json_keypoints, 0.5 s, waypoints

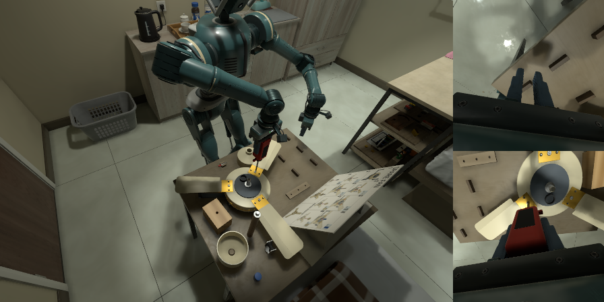R 441 -225 1019, 0 1 -100, -17 -99 -1, 42. L 462 171 832, 0 1 -100, 34 -94 -1, 18. Base. Camera 672 -706 1607, -41 49 -77, 74 67 4
{"right": {"points": [440.5, -226.8, 1139.3, 445.8, -194.9, 1019.6, 435.6, -255.9, 1018.9]}, "left": {"points": [462.6, 169.4, 951.8, 468.7, 152.9, 831.6, 456.0, 188.4, 832.0]}, "base": [0.0, 0.0, 0.000]}

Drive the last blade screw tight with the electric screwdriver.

{"right": {"points": [501.0, -291.7, 1159.8, 507.2, -266.7, 1039.6, 498.0, -318.5, 1039.9]}, "left": {"points": [460.2, 169.7, 952.6, 467.0, 153.3, 832.4, 454.5, 188.9, 832.8]}, "base": [-0.1, -0.1, 0.000]}
